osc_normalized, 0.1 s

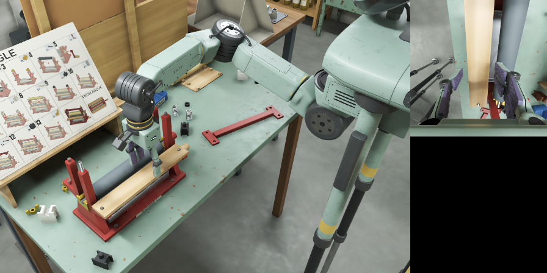R 537 403 164, 0 -1 -100, 100 1 0, 65. Base. Camera -60 851 928, 49 -56 -67, -75 -66 0

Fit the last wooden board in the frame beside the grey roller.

[0.001, 0.001, 0.042, 0.000, 0.000, 0.000, -0.09, 0.000, 0.000, 0.000]
